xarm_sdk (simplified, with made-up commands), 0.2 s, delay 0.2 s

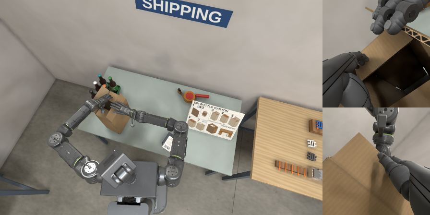R 520 169 1074, 23 51 -83, 34 75 56, 26, tips 47 87 63, 23 123 78, 4 130 84, -15 123 78, -33 103 71. L 580 283 1057, 0 -1 -100, -93 38 0, 81, tips 13 31 88, 17 -110 90, 3 -111 90, -11 -111 88, -26 -105 69. Base. Camera -2 -153 2370, 40 1 -91, 4 -100 0
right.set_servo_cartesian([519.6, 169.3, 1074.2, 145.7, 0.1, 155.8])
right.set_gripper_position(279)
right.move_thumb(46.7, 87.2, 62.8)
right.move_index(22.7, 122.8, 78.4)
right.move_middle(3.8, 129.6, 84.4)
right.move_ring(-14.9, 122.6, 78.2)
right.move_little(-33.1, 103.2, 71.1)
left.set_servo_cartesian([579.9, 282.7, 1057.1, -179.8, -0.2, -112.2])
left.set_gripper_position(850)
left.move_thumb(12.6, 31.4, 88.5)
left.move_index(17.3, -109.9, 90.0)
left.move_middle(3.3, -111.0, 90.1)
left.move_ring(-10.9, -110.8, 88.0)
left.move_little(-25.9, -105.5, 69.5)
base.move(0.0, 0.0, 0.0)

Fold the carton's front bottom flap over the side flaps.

right.set_servo_cartesian([521.9, 176.8, 1065.2, 149.4, 0.1, 155.8])
right.set_gripper_position(120)
right.move_index(22.6, 113.4, 87.9)
right.move_middle(3.8, 126.6, 88.5)
right.move_ring(-14.9, 120.4, 82.3)
left.set_servo_cartesian([579.9, 282.9, 1052.9, -179.9, -0.3, -112.3])
left.move_thumb(13.4, 30.4, 89.6)
left.move_index(18.0, -109.7, 89.3)
left.move_middle(4.9, -108.3, 91.7)
left.move_ring(-10.9, -110.7, 88.0)
left.move_little(-26.1, -106.3, 69.4)
